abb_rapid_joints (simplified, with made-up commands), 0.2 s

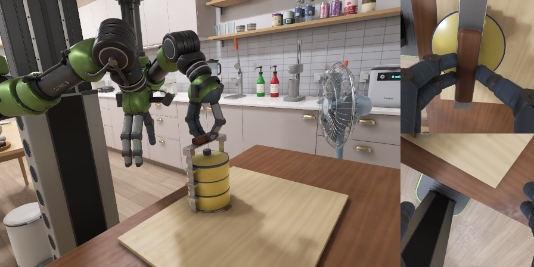R joints -26 -1 112 43 -111 98, 366 -1 203, 0 0 -100, 57 -82 0, 121, tips 0 -69 145, 12 68 147, -12 68 147. L joints -14 -11 123 -9 -74 -166, 434 147 208, -2 -1 -100, 100 0 -2, 15, tips 0 16 143, 12 -17 146, -12 -17 146. Torso joints 812. Base. Camera 831 -320 383, -64 72 -27, 76 65 -6
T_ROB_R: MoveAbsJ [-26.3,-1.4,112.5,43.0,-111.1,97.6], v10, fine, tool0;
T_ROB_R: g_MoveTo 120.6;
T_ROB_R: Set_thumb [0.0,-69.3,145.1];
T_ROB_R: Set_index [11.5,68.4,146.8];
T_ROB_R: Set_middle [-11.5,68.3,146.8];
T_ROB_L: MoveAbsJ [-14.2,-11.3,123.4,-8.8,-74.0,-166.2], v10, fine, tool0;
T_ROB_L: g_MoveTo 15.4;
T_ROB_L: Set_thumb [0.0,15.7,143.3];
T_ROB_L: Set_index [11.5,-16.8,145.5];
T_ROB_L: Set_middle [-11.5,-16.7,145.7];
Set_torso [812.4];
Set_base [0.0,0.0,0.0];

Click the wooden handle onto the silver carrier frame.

T_ROB_R: MoveAbsJ [-26.3,-1.2,112.3,43.0,-111.2,97.5], v10, fine, tool0;
T_ROB_R: g_MoveTo 120.7;
T_ROB_R: Set_thumb [0.0,-69.6,145.1];
T_ROB_R: Set_index [11.5,68.5,146.0];
T_ROB_R: Set_middle [-11.5,68.4,146.0];
T_ROB_L: MoveAbsJ [-14.1,-11.6,121.9,-8.8,-72.2,-166.0], v30, fine, tool0;
T_ROB_L: g_MoveTo 0.6;
T_ROB_L: Set_thumb [0.0,-10.6,129.2];
T_ROB_L: Set_index [11.5,7.4,134.7];
T_ROB_L: Set_middle [-11.5,8.0,134.9];
Set_base [0.0,0.1,0.0];
